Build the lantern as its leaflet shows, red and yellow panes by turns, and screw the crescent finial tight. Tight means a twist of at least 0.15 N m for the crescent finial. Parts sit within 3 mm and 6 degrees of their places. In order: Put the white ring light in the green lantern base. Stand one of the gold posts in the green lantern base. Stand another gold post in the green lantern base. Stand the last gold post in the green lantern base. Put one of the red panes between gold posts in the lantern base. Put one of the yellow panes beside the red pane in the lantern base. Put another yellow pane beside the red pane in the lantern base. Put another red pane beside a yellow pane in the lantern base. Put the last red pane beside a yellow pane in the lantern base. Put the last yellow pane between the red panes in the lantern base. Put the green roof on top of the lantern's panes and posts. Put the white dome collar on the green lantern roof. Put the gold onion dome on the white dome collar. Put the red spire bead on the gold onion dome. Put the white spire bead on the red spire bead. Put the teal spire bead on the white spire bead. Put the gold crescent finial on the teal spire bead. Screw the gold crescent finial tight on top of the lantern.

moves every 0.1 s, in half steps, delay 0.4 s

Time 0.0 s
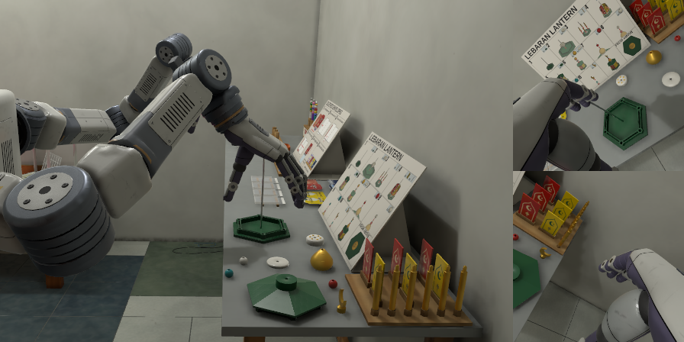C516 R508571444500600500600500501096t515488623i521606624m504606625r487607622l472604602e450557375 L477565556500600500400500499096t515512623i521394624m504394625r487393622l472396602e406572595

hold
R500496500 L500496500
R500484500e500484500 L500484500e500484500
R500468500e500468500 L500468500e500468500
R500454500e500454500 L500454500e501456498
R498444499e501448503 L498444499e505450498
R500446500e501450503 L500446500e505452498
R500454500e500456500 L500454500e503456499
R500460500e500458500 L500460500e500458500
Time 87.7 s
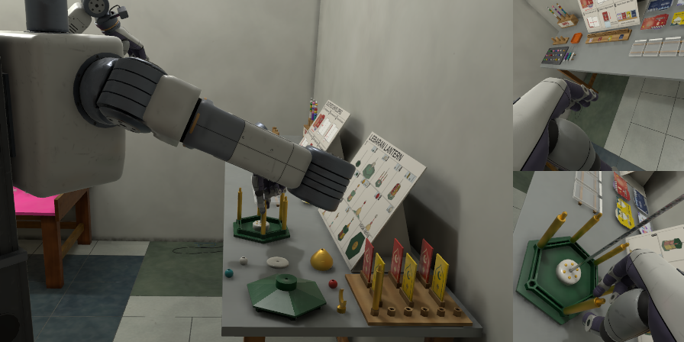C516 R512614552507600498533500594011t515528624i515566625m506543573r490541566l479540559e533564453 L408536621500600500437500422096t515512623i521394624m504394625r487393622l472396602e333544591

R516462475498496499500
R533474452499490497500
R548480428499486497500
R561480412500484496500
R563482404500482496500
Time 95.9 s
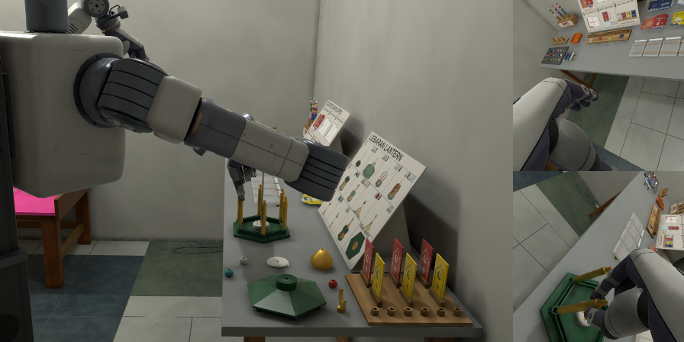C516 R496609560520598504481500598001t515535624i516557626m507545563r490543556l478542551e532563462 L408536621500600500437500422096t515512623i521394624m504394625r487393622l472396602e333544591

R500510500
R500510500
R500510500
R500510500
R500510500
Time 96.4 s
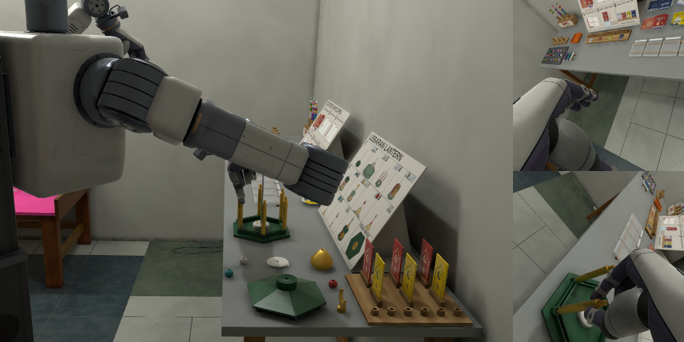C516 R496611560520598507481497598001t515535624i516557626m507545563r490543556l478542551e532565460 L408536621500600500437500422096t515512623i521394624m504394625r487393622l472396602e333544591

R500508500
hold
hold
Rt500506498i501494498
Rt501500500i500499500
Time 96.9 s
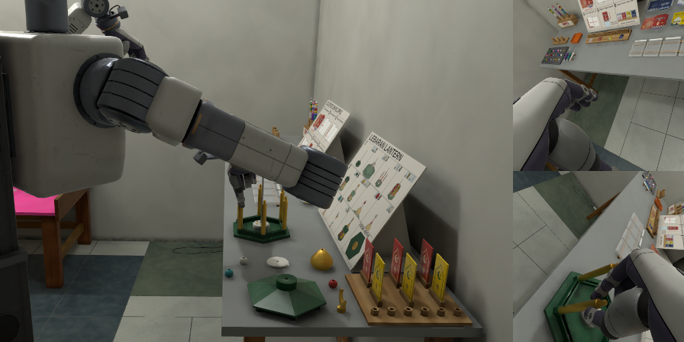C516 R496614560519598507481496598001t515535624i516557626m507545563r490543556l478542551e531566460 L408536621500600500437500422096t515512623i521394624m504394625r487393622l472396602e333544591

Rt500498500i500502500
Rt500496500i499504500
Rt500493500i499508499m500500502r500499502l500499501
Rm500497504r501497503l500500503
Rt500497500m500499507r500498506l500499504
Ri500501500m500500504r500499504l501497504
Rt500501500m499500503l501498505
Rm499500502r500500502
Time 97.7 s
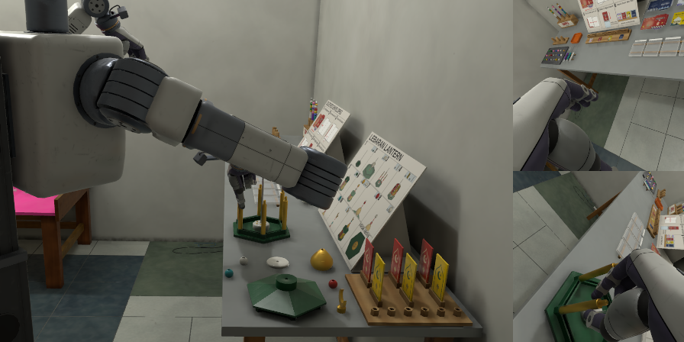C516 R496614560519598507481497598007t515531624i515561626m507545563r490543556l478542551e531566460 L408536621500600500437500422096t515512623i521394624m504394625r487393622l472396602e333544591

Rr500500502
Rm500500502r500500502l500500502
Rm500500502r500500502
Rm500500502r500500502
Rm500500502r500500502
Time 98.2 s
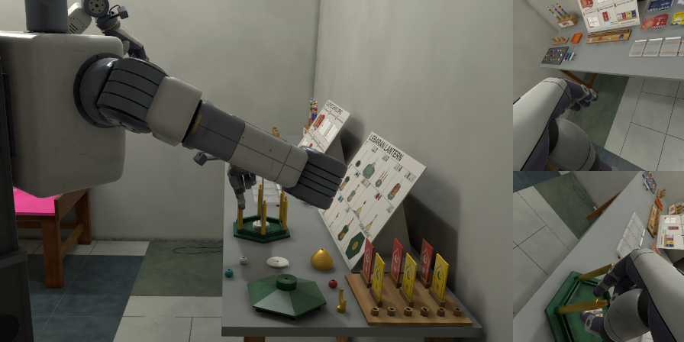C516 R496614560519598507481496598011t515528624i515566625m506543569r490541561l478539557e531566460 L408536621500600500437500422096t515512623i521394624m504394625r487393622l472396602e333544591

R500496500
R500480500m500501502
R500462500
R500452500
R500456500
R502472501
R500490500
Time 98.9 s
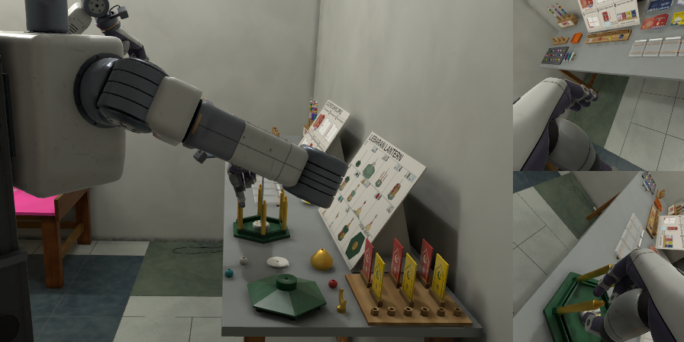C516 R496611560519598507481496598011t515528624i515566625m506543573r490540566l478539560e531566460 L408536621500600500437500422096t515512623i521394624m504394625r487393622l472396602e333544591

hold
hold
Rt500499501i500502501m500500501
Rt499491502i500511502m499501509
Rt499476502i502523502m498514535
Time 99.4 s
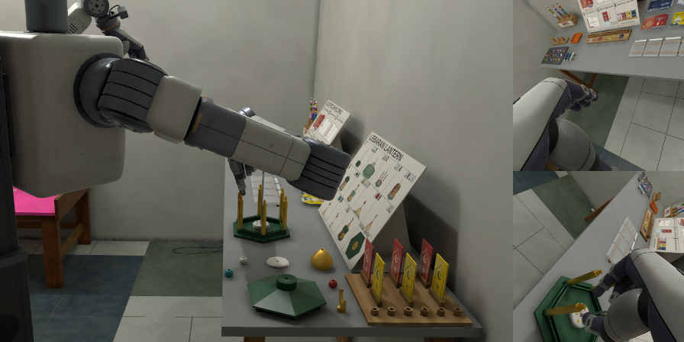C516 R496604560519598507481496598011t515528624i515566625m506543574r490540566l478539560e533562461 L408536621500600500437500422096t515512623i521394624m504394625r487393622l472396602e333544591

Rt500466499i505530500m499537547
Rt501469497i505528497m499558539
Ri506517496m502544517
Ri504508498m502529502
Ri503503499
hold
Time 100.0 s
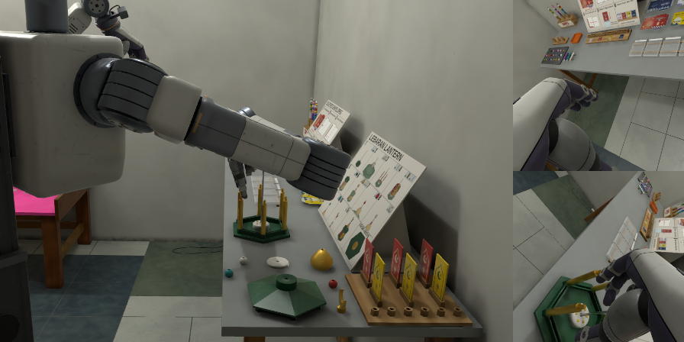C516 R496604560519598507481496598050t514507627i517588628m505555608r490540566l478539560e533562461 L408536621500600500437500422096t515512623i521394624m504394625r487393622l472396602e333544591

hold
Rm500501500
hold
hold
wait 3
R511496492498508499500t500506501i500499500m500498500
